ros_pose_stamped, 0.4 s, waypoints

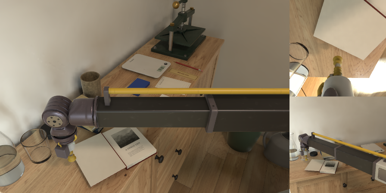R 1002 -262 858, 0 0 -100, -87 49 0, 40. Camera 917 245 1465, -22 -76 -61, -96 27 0
pose: {position: {x: 1.0019, y: -0.2623, z: 0.8581}, orientation: {x: 0.505, y: -0.863, z: 0.001, w: 0.001}}
gripper: {position: 0.0400}

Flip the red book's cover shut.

pose: {position: {x: 1.0090, y: -0.2539, z: 0.8540}, orientation: {x: 0.504, y: -0.864, z: 0.000, w: -0.002}}
